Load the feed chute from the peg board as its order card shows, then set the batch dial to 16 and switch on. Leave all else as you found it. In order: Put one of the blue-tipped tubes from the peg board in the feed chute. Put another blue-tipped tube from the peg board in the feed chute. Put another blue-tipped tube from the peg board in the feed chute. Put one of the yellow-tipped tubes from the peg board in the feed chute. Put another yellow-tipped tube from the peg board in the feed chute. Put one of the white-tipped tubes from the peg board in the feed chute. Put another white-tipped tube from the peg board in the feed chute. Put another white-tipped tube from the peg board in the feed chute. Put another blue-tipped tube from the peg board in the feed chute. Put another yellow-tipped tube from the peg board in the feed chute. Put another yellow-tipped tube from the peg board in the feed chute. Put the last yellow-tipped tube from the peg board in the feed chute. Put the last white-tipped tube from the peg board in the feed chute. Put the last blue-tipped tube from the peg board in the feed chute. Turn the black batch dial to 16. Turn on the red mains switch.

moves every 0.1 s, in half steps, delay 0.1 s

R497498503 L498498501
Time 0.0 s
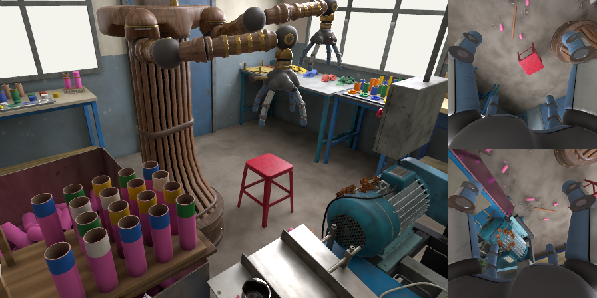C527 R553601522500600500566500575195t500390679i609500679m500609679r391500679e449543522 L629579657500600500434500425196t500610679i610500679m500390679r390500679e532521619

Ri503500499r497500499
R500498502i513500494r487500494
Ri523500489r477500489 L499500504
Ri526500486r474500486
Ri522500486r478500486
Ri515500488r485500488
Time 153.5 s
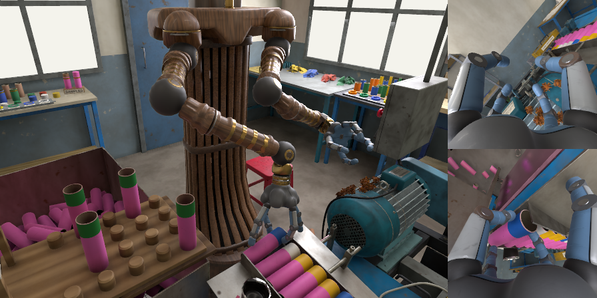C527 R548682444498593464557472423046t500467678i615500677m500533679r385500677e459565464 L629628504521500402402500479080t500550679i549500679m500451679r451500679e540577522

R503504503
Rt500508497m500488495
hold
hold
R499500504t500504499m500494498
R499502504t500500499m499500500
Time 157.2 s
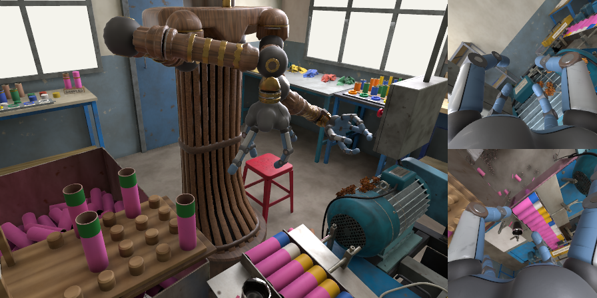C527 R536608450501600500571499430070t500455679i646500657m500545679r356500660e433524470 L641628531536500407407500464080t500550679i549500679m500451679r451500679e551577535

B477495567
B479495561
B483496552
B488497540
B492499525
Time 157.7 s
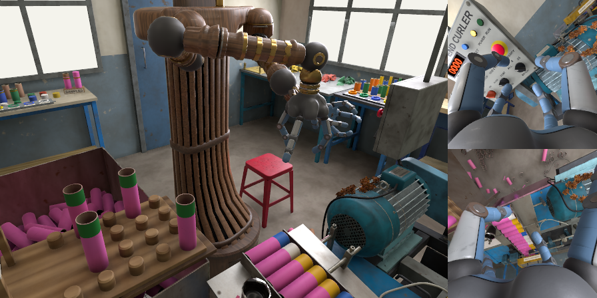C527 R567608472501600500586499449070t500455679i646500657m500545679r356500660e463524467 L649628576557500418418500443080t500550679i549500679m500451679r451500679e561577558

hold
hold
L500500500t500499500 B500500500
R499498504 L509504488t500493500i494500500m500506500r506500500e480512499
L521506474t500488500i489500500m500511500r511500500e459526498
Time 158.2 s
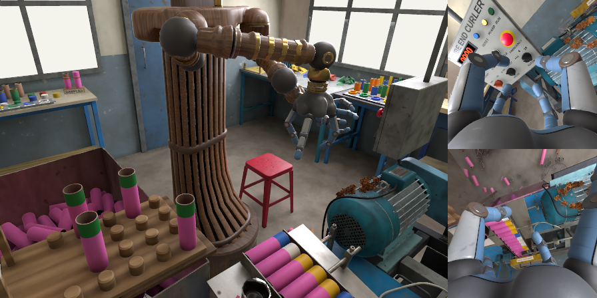C527 R573608476501600500588499453070t500455679i646500657m500545679r356500660e469524467 L650629583560500420420500440079t500549679i549500679m500451679r451500679e563577562

L534510457t500487500i488500500m500511500r511500500e440546501
L544516441500500500500t500487500i488500500m500512500r512500500e426564506
L548518434500500500500t500494500i494500500m500510500r510500500e433566512
L545516435500500500500t500496500i495500500m500505500r505500500e463540509
L536514449i499500500m500501500r501500500e491508502
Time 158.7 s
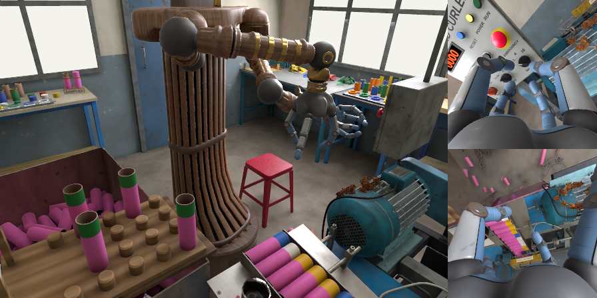C527 R573608476501600500588499453070t500455679i646500657m500545679r356500660e469524467 L660632570559500419419500441048t500532679i535500679m500465679r465500679e548590564

L525510467t500495498i494500498m500504498r504500498
L512504485t500499500i498500500m500502500r502500500
Lt500498499i497500499m500504499r504500499
Lt500496499i494500498m500506498r506500498
Lt500501500i500500501m500500501r500500501
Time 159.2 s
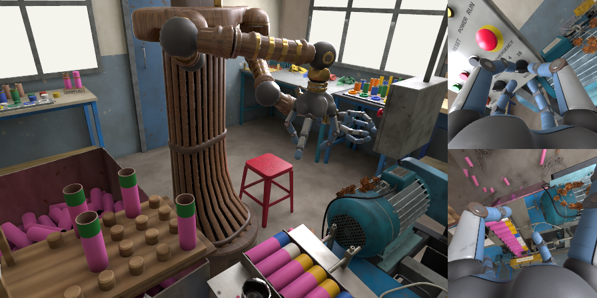C527 R573608476501600500588499453070t500455679i646500657m500545679r356500660e469524467 L666635561559500419419500441041t500529679i531500678m500469678r469500678e547591564

Li501500501
hold
L501500502
L503500503
hold
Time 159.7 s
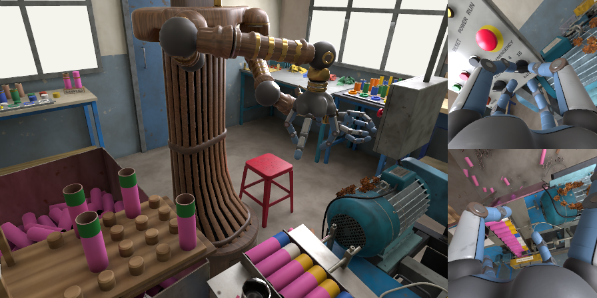C527 R573608476501600500588499453070t500455679i646500657m500545679r356500660e469524467 L666635561559500420420500441041t500530679i531500679m500470679r470500679e547591564

hold
hold
L508498492t500496500i495500500m500506500r506500500
L515498481
L518500480t500496500i495500500
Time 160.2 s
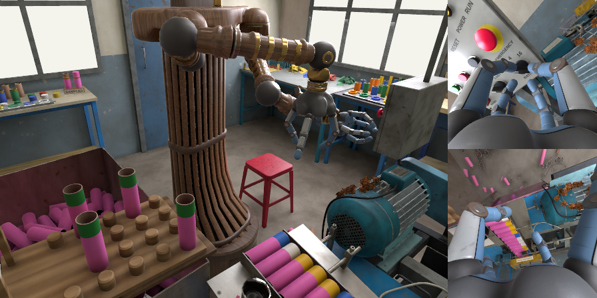C527 R573608476501600500588499453070t500455679i646500657m500545679r356500660e469524467 L668635560559500420420500441037t500529679i529500679m500472679r472500679e547591564

L515500483t500496500i495500500m500506499r506500499
L511498490t500496500i495500500m500506499r506500499
L505498497t500496500i495500500m500506500
L502498500t500496500i495500500m500505500r505500500
L502498500t500496500i495500500m500505500r504500500
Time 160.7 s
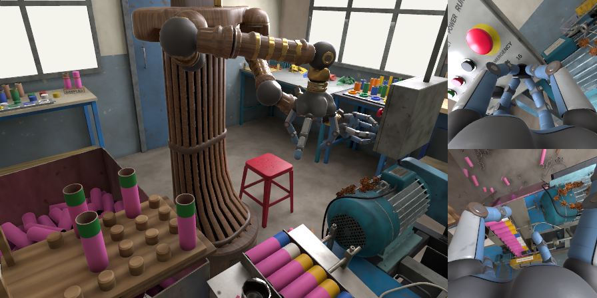C527 R573608476501600500588499453070t500455679i646500657m500545679r356500660e469524467 L671635556559500420420500441023t500522679i522500679m500480679r480500678e548591564

Lt500495500i494500500m500506500r504500500
L500498502t500499500i498500499m500502499r501500499
Lt500492495i486499492m501514492r514500492
L500498502501500496500t500483489i474499482m501526482r526501483
L500498502516500479500t500477484i466499475m501535474r534501475e488522507
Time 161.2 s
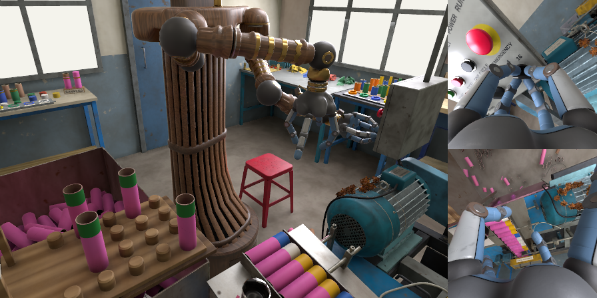C527 R573608476501600500588499453070t500455679i646500657m500545679r356500660e469524467 L671635555559500420420500441015t500518678i517501678m499484679r484499678e548591564

L499498504532500457500t500479486i469498478m503532476r531503478
L497500505547500436500i473495481e456576528
L497500505558500420500i474494482
L497498505564500413500r529505479e448600551
L497498505564500411500i475493482m505531477
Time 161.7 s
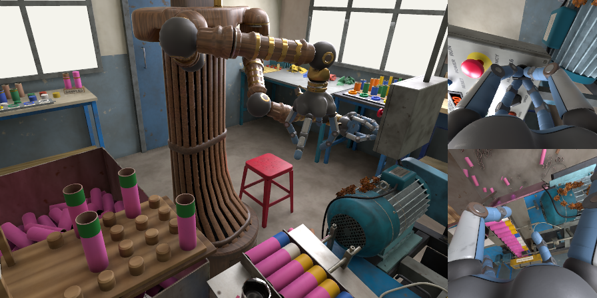C527 R573608476501600500588499453070t500455679i646500657m500545679r356500660e469524467 L671635555559500419437562454011t500516676i513503676m497486677r486497676e539606570

L497498505564500411500e458596566
L497498505561500414500i475492482r530506479
L497498505551500429500e475572564
L495498505539500444500
L495498505522500469500i475490483m506531478r530507479
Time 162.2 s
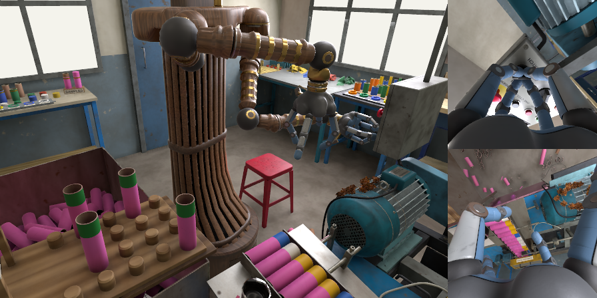C527 R573608476501600500588499453070t500455679i646500657m500545679r356500660e469524467 L671635555559500419502600502011t500516677i513503676m497486677r486498676e529630587

hold
L497498505501500496500t499480487i477492484m510531477
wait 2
L496498507t499485490i482493488m504525483r524504484
Lt500495497i494498496m503509495r509502495
L494498509t500501500i501500500m500499500r499500500
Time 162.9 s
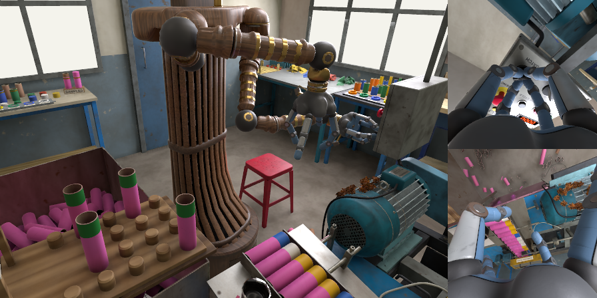C527 R573608476501600500588499453070t500455679i646500657m500545679r356500660e469524467 L671635555560500420511599508012t500517677i512502676m494486677r485499677e527634591

L490498514500500500500t500501500
L483498527497500505500t500501500i502499500m501498500r499500500e495498497
L477498542494500509500t500502499i502499500m501499499r499500499e495498497
L485500560491502512500t500506500i508499501m502493500r494501500e508504502
L503500577488502514500t500511501i514499502m503487501r488501501
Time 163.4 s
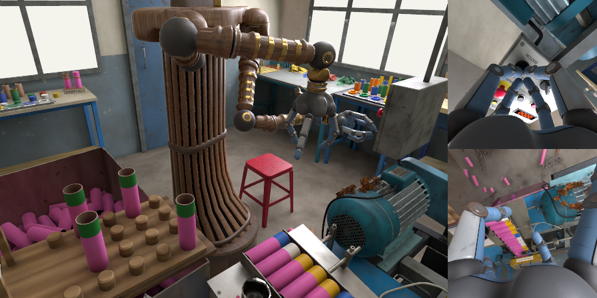C527 R573608476501600500588499453070t500455679i646500657m500545679r356500660e469524467 L667635561559500420506600505017t500520677i514502676m494483677r482498677e525634591

L538500578491500510500i514499502m504488501
L567500571i510499502m503492501r492501501e585526522
L578500565t500502501m502496501e594524526
L579500564i503499501e595522531
L577498563m501499501e593516532
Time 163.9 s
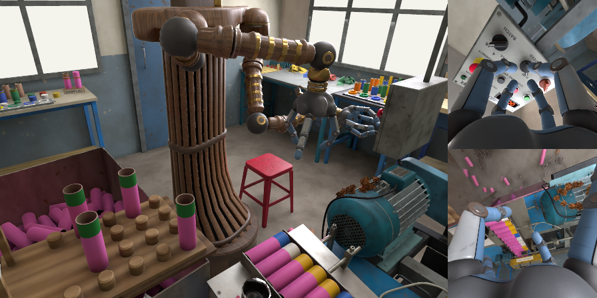C527 R573608476501600500588499453070t500455679i646500657m500545679r356500660e469524467 L682635580559500419500600500041t500530678i529500678m499470678r470500679e542639596

L577498561e591510532
L577498553e590502527
L574498540e581494521
L559500513
L539498491
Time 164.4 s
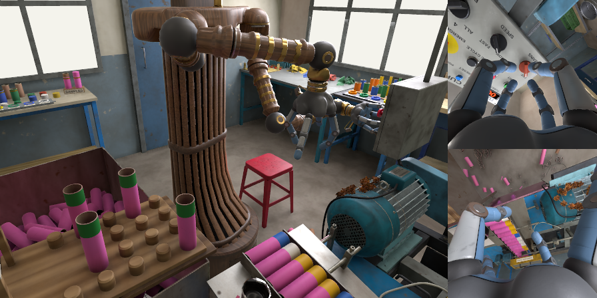C527 R573608476501600500588499453070t500455679i646500657m500545679r356500660e469524467 L703635593559500419500600500042t500530679i530500679m500469679r470500679e566642604

L519496488
hold
hold
hold
hold
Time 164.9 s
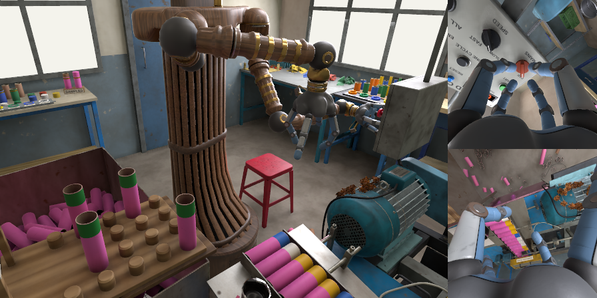C527 R573608476501600500588499453070t500455679i646500657m500545679r356500660e469524467 L706635591559500419500600500042t500530679i530500679m500469679r470500679e570640604

hold
L506498491t500495500i495500500m500506499r504500500
L515498481
L516498479t500495500i495500500m500506500r505500500
L512500485500500502500t500495500i495500500m500505500r505500500
L509500490t500495500i495500500m500504500r505500500e510490492
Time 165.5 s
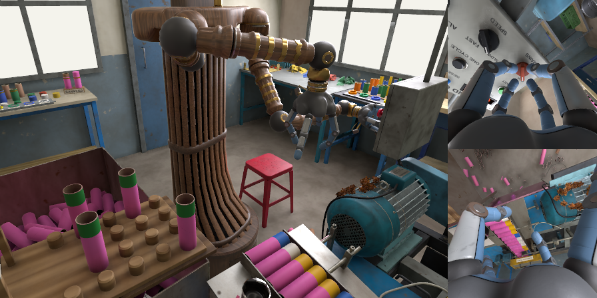C527 R573608476501600500588499453070t500455679i646500657m500545679r356500660e469524467 L709635587559500419501600500032t500526679i526500679m500475679r473500679e571639603

L505498495t500495500i495500500m500505500r505500500e508490492
L502498499t500495500i495500500m500505500r505500500
Lt500495500i495500500m500505500r505500500
Lt500501500i495500500m500506500r505500500
L500498502i494500500m500500499r503500500
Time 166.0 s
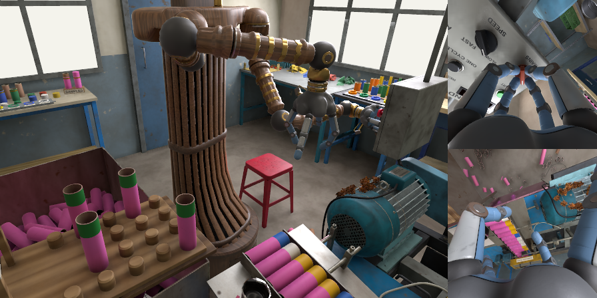C527 R573608476501600500588499453070t500455679i646500657m500545679r356500660e469524467 L710635585559500419500600500019t500519679i520500679m500480679r480500679e572638602

Lt500490495i487500493m500514493r513500493
L500500502503500497500t500481490i478501485m500523485r523500485
L500500502516500479500t500480489i477501483m499525484r525499483
L499498504532500457500t500482489i477503484m497523485r523497485e494524530
L499498506547500436500t500481488i474505482m497525483r524495484
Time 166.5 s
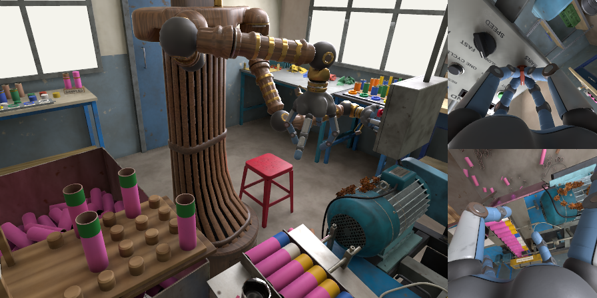C527 R573608476501600500588499453070t500455679i646500657m500545679r356500660e469524467 L711635585559500419507600505011t500516678i515497677m502486677r486504677e572639603

L499498506558500420500t500480487i471507479m498528481r527492481e489542553
L499498506561500414500t500482489i475509482m498524484r524491484
L497496505564500413500t500480487i472509479m498527481r527490481e492534554
L497496505564500413500t500479486i470510478m498528480r528490480
L497496505559500416500i470510478r528489480e495524544
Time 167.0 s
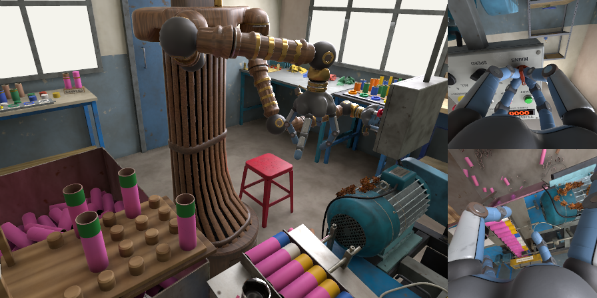C527 R573608476501600500588499453070t500455679i646500657m500545679r356500660e469524467 L711635585559501419567555550008t500515677i514496677m501487676r486505676e569650617

L495496505549500428500i470511478r528488480
L495496505539500444500i470512478
L495498505523500467500
Li470513477m497528480r528486480
hold
